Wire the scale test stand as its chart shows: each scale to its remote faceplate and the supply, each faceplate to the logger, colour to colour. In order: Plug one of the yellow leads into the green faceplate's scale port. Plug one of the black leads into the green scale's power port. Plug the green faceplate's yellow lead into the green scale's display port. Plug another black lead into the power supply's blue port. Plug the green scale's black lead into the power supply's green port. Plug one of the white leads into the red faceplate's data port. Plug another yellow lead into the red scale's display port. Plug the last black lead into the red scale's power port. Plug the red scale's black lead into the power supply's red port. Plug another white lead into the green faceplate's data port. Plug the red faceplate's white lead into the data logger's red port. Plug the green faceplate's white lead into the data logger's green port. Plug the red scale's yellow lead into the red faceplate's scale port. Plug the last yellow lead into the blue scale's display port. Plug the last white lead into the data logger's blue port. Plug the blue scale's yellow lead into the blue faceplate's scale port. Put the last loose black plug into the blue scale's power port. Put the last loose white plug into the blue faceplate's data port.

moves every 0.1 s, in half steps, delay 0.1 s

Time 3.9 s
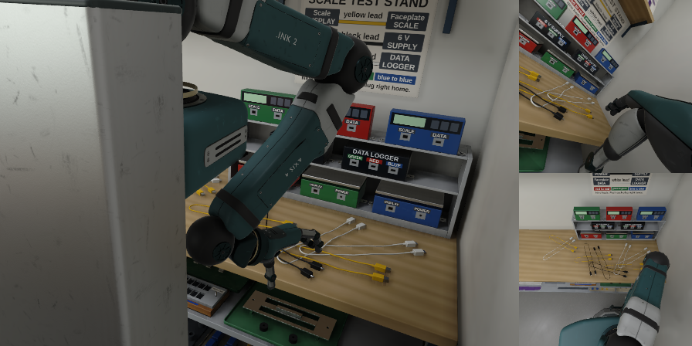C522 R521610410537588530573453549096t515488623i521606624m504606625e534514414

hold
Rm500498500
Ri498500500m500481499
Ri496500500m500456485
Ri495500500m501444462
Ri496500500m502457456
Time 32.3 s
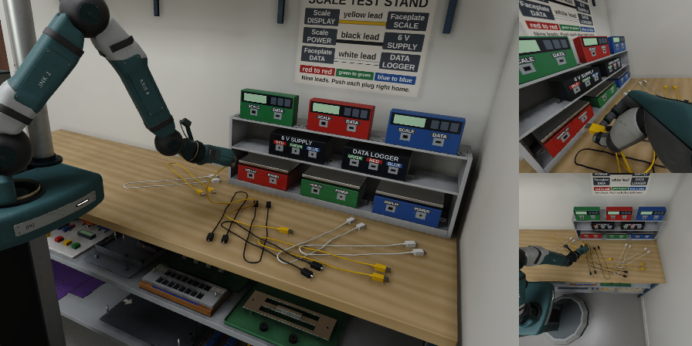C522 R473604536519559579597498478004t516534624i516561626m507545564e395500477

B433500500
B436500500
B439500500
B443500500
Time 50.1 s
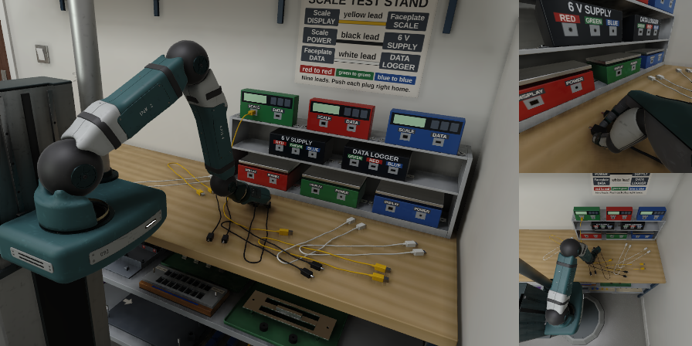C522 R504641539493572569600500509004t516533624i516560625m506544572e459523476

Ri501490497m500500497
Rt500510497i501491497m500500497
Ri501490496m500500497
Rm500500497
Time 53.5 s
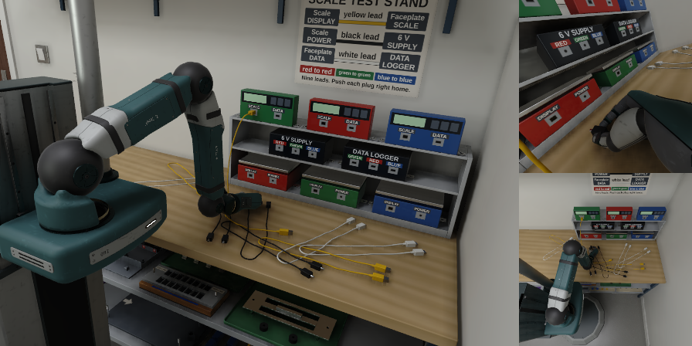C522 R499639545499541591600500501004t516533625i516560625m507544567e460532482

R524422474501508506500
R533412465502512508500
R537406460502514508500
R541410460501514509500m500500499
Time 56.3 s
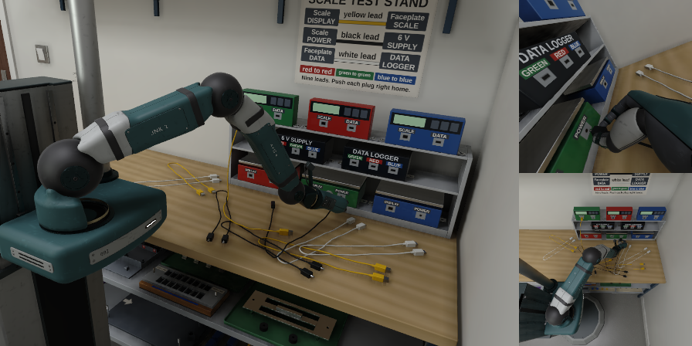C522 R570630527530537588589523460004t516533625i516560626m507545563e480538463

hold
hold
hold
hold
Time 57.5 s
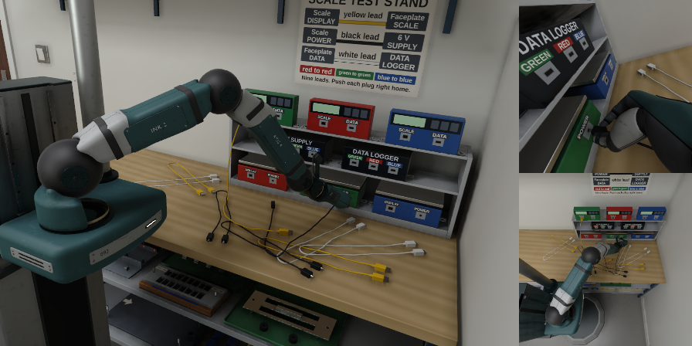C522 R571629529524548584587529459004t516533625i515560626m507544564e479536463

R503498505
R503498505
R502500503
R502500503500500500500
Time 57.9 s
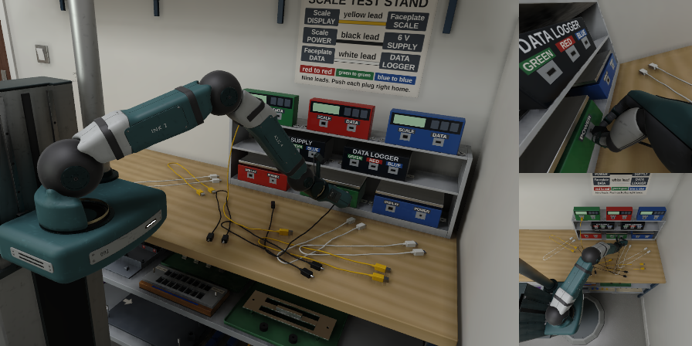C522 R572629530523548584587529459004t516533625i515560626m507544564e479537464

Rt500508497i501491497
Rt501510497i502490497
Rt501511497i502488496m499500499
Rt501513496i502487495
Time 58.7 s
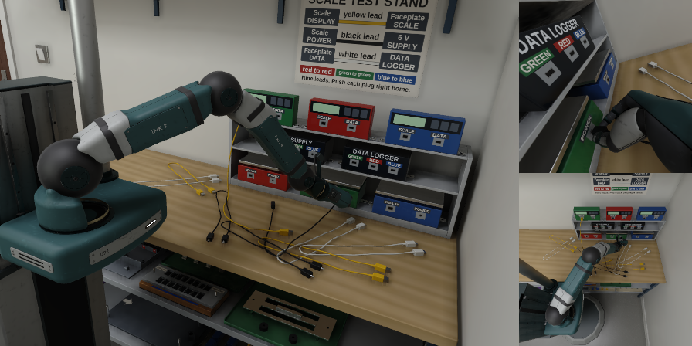C522 R572630531525546586584534458002t516535624i516559625m506544563e479538464

hold
R502500508i505472487m500501500
R503500510
R503500512500498500500
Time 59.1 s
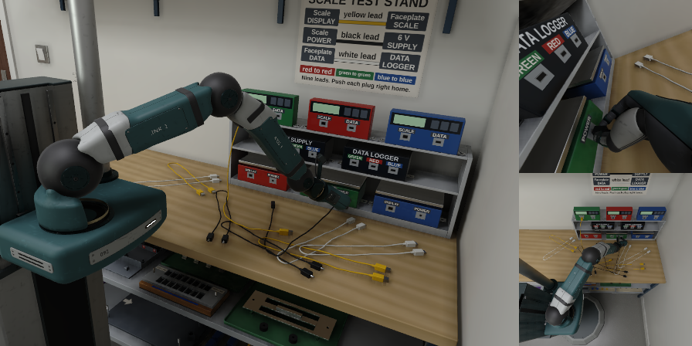C522 R572630531526542587582538457002t515535624i516560626m506545563e479538464

R502500515
R503500517
R503500517
hold
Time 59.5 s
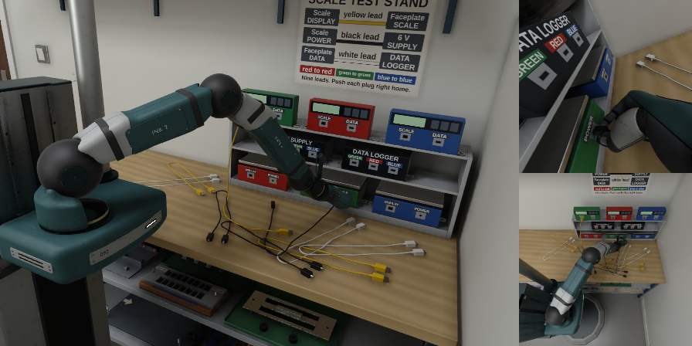C522 R573630533526543587582538457002t515536624i516560626m506545563e479539465

hold
R502500511t504520492i504478491
R503500505t501507498i501492498
Rt500499500i500501500
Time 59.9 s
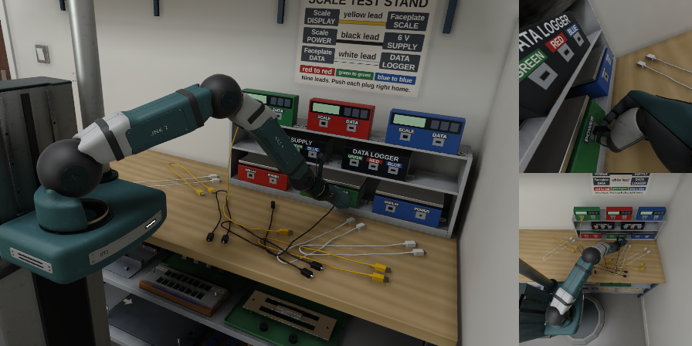C522 R573630532526543587582538457003t515535624i515561626m506545563e479539465

R503500505t500497500i500503500
Rt501495500i500505500
R498500501t501498500i500501499m500500502
R495496491500500500500t500492500i499506499m500500503
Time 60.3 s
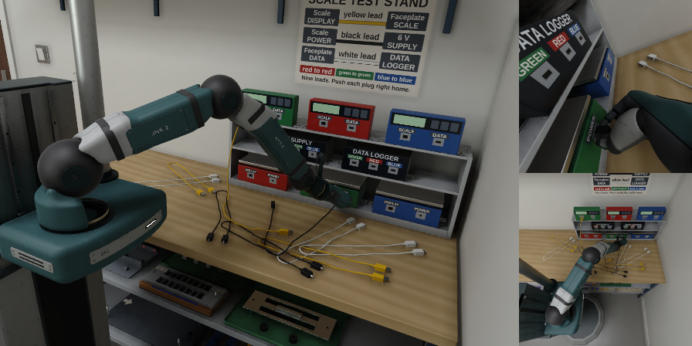C522 R573630533526543587582538457009t515532624i515565626m506545563e479539465

R492494482500502500500i500505500m500498506
R485492470i500504500m500499504
R479488459499502498500m500499506
R477482453493498495500t501499501m500500505
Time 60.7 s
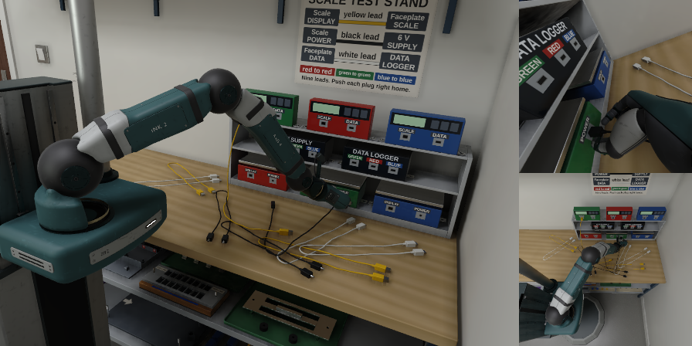C522 R570628527527543586582537456017t514525624i515569625m506544569e478534462

R475480450484492488500m500500505
R469480439468482481500m500500502
R464484426454474473500m500500502
R458492416444468468500
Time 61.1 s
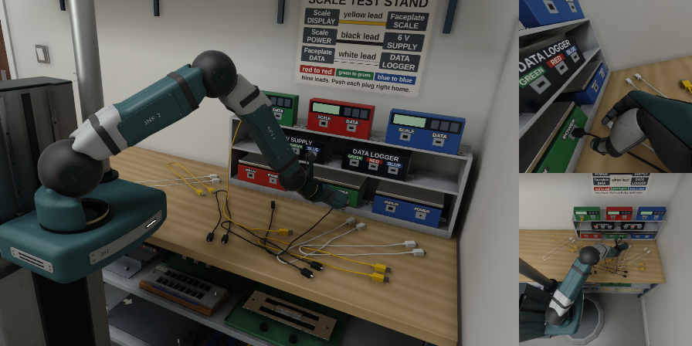C522 R564624513524558578591516461017t515525625i515569625m506544573e475523456

R454502413441466467500
R456512419444468470500
R461518428448472475500
R470518448461478481500
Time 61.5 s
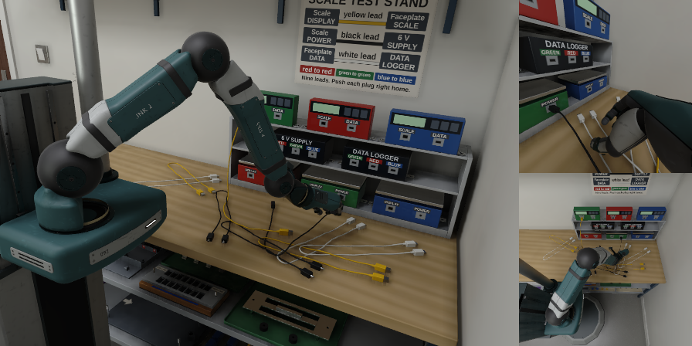C522 R554627494524580554597482484017t515525625i515569625m506543574e472516449

R481512467477488488500
R491508484488494495500
hold
hold
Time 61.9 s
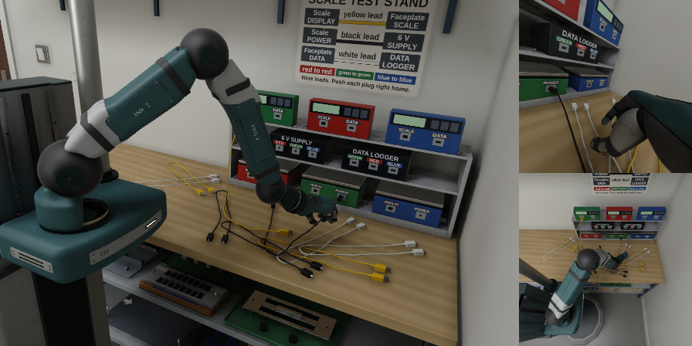C522 R552629489525585546597475493017t515525625i515569625m506543574e472515448

hold
B499500500
B490500501
B475500503
B462500506
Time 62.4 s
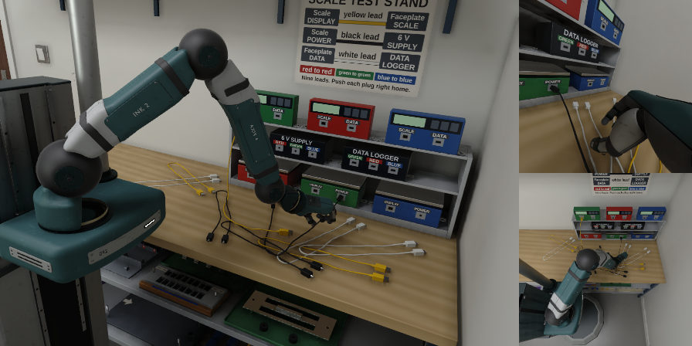C522 R548629492525585547597476493017t515525625i515569625m506543574e468515450

B456500507
B459500506
B471500504
B487500501
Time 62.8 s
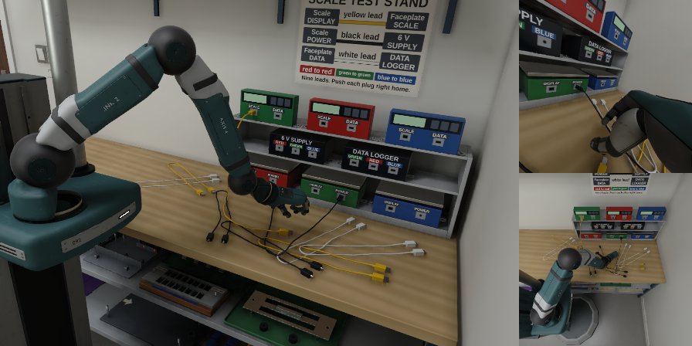C522 R530629502525585547597475494017t515525625i515569625m506543574e452515459

R503502498 B488500497
B475500493
B461500490
B456500488
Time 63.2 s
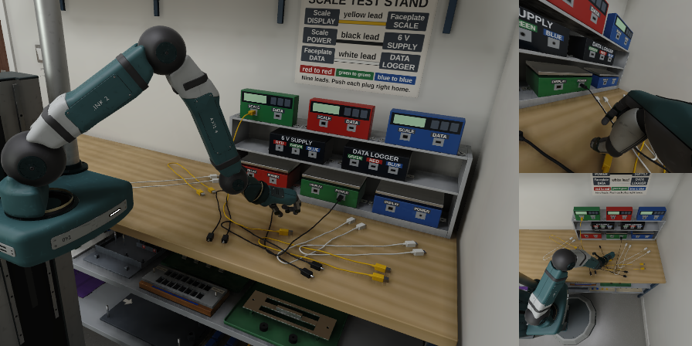C522 R522629504525585547597475493017t515525625i515569625m506543574e443515462

B460500488
B473500492
B488500497
hold
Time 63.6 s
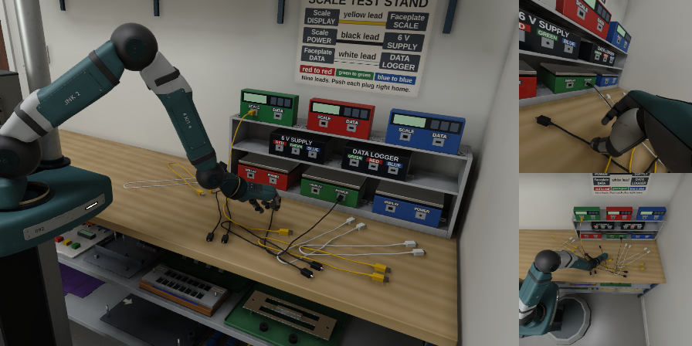C522 R512629505526585546596475491017t515525625i515569625m506543574e433515465

hold
hold
hold
hold
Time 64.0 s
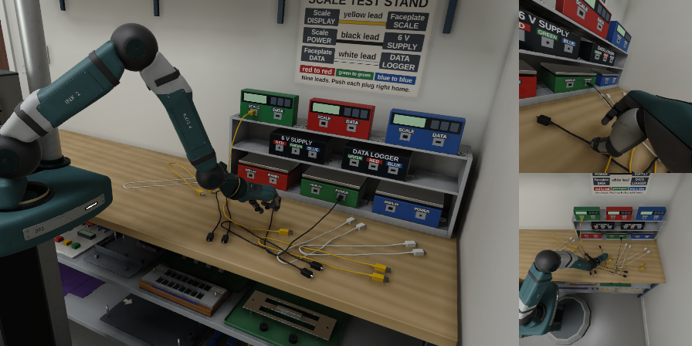C522 R513629505526585546596475491017t515525625i515569625m506543574e433515465

hold
R503502498489494497500
R509504495476486495500
R517506490457474493500
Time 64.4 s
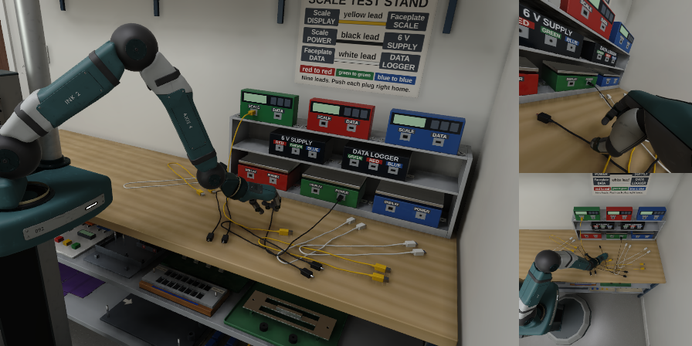C522 R514630504526588540596473498017t515525625i515569625m506543574e433515465

R524508486441462490500
R526512485433454488500
R527514482428448488500
R527514482431446489500
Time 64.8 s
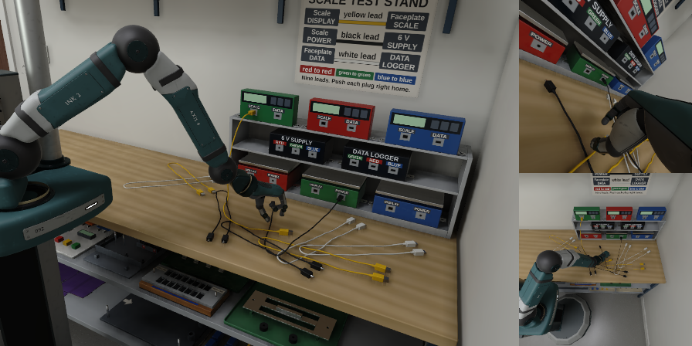C522 R519633500526597502587475542017t515525625i515569625m506543574e434517465

R522514482439450491500
R515510487457462493500
R509506492475476496500
R505502497487488498500
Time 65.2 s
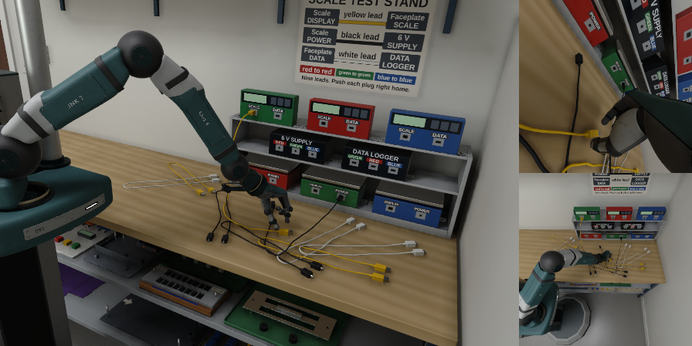C522 R523635496534592478570491571017t515525625i515569625m506543574e436519465

hold
R499500498498498501500
R499500498
R500500500500500500500
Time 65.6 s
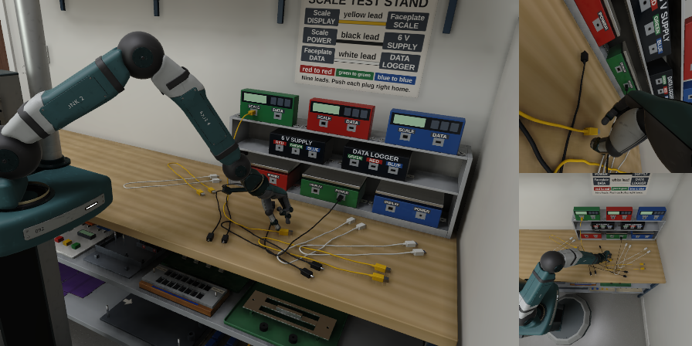C522 R524635496534591477568493573017t515525625i515569625m506543574e436519465

hold
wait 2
R497502499496494493500
R497504499492488486500
R494508501486480476500
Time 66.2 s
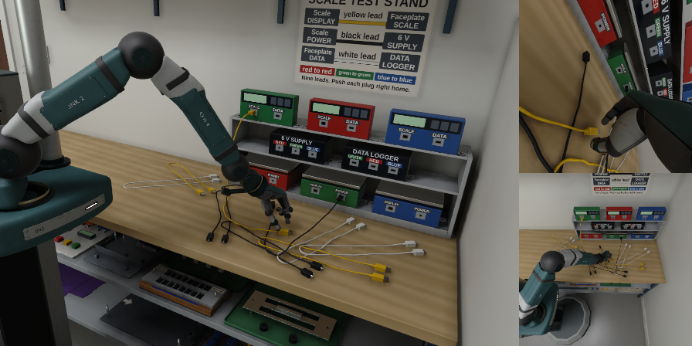C522 R523635496540588476564492576017t515525625i515569625m506543574e436519465

R492512502480472465500
R491514501475470461500
R493516500476474463500
R493520500483484475500
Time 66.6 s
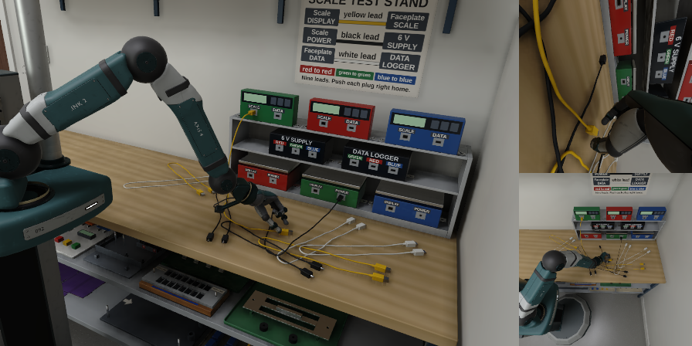C522 R523638496566570473545492589017t515525625i515569625m506543574e438523467

R496520500490492487500
R498516501496496493500
R498512501t500506500i500496500
hold
